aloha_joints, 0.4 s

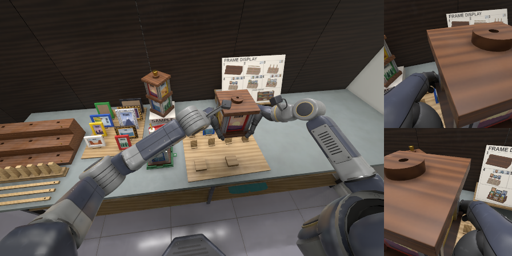R joints 76 61 -75 94 86 -62 17, 517 -269 315, -2 58 -81, 100 2 0, 96, tips 15 -20 118, 20 116 117, 3 116 119, -13 113 118, -29 110 98. L joints -1 55 -62 86 23 -70 83, 516 -173 315, 1 -56 -83, -100 -1 0, 96, tips 14 19 118, 20 -117 117, 4 -116 119, -12 -114 117, -29 -111 98. Torso joints 719. Base. Head -7 48. Camera 113 -13 778, 66 -8 -75, -12 -99 0
[-0.020, 0.965, -1.074, 1.507, 0.407, -1.217, 1.453, 1.00, 0.014, 0.019, 0.118, 0.020, -0.117, 0.117, 0.004, -0.116, 0.119, -0.012, -0.114, 0.117, -0.029, -0.111, 0.098, 1.332, 1.063, -1.305, 1.636, 1.503, -1.081, 0.302, 1.00, 0.015, -0.020, 0.118, 0.020, 0.116, 0.117, 0.003, 0.116, 0.119, -0.013, 0.113, 0.118, -0.029, 0.110, 0.098, 0.719, 0.000, 0.000, 0.000, -0.121, 0.845]

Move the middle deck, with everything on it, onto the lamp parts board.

[-0.134, 0.918, -1.110, 1.370, 0.311, -1.100, 1.532, 1.00, 0.013, -0.006, 0.124, 0.021, -0.099, 0.122, 0.005, -0.103, 0.122, -0.012, -0.114, 0.117, -0.029, -0.111, 0.098, 1.405, 0.976, -1.332, 1.517, 1.544, -1.088, 0.063, 1.00, 0.013, 0.006, 0.124, 0.020, 0.094, 0.124, 0.005, 0.104, 0.121, -0.013, 0.113, 0.118, -0.029, 0.111, 0.098, 0.719, 0.000, 0.000, 0.000, -0.121, 0.845]
